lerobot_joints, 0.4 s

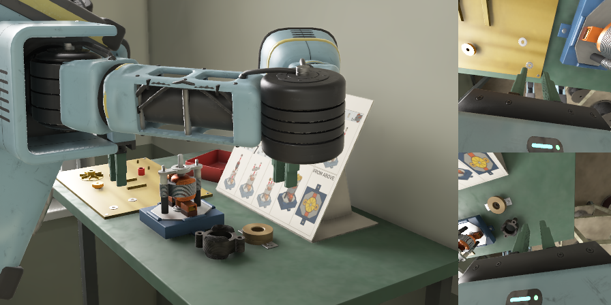R joints 116 69 -82 124 -87 95 -119, 414 -319 163, 0 0 -100, -11 -99 0, 22. L joints 130 28 -114 134 83 -70 96, 325 98 71, 1 0 -100, -17 -99 0, 30. Torso joints 381. Base. Camera -297 -1055 500, 60 75 -28, 78 -63 0
{"right_j1.pos": 116.4, "right_j2.pos": 69.4, "right_j3.pos": -81.7, "right_j4.pos": 124.2, "right_j5.pos": -87.4, "right_j6.pos": 95.3, "right_j7.pos": -118.5, "right_grip.pos": 20, "left_j1.pos": 129.7, "left_j2.pos": 27.8, "left_j3.pos": -114.0, "left_j4.pos": 134.4, "left_j5.pos": 83.2, "left_j6.pos": -69.8, "left_j7.pos": 96.0, "left_grip.pos": 27, "t1.pos": 380.8, "forward.pos": 0.0, "left.pos": 0.0, "turn_left.pos": 0.0}

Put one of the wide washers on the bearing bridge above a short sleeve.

{"right_j1.pos": 116.3, "right_j2.pos": 69.3, "right_j3.pos": -81.8, "right_j4.pos": 124.2, "right_j5.pos": -87.4, "right_j6.pos": 95.3, "right_j7.pos": -118.5, "right_grip.pos": 20, "left_j1.pos": 126.5, "left_j2.pos": 29.4, "left_j3.pos": -117.4, "left_j4.pos": 135.2, "left_j5.pos": 77.7, "left_j6.pos": -68.9, "left_j7.pos": 96.4, "left_grip.pos": 27, "t1.pos": 380.9, "forward.pos": -0.1, "left.pos": -0.1, "turn_left.pos": 0.0}
